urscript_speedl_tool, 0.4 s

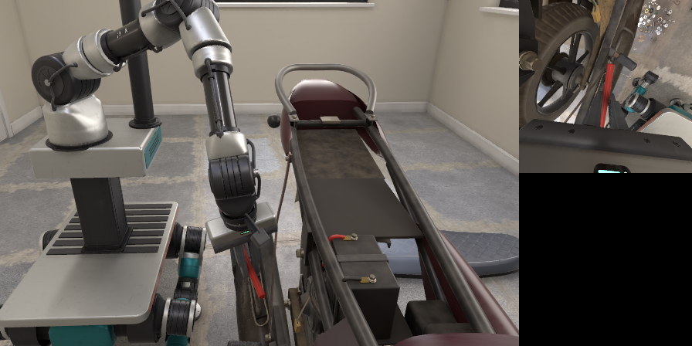R -20 561 696, 10 95 29, -93 19 -31, 14. Camera 1145, 0 43 90, 100 0 0

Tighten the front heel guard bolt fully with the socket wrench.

speedl(in_tool([-0.002, -0.001, 0.001, 0.00, 0.02, 1.63]), a=5)
rq_move(254)
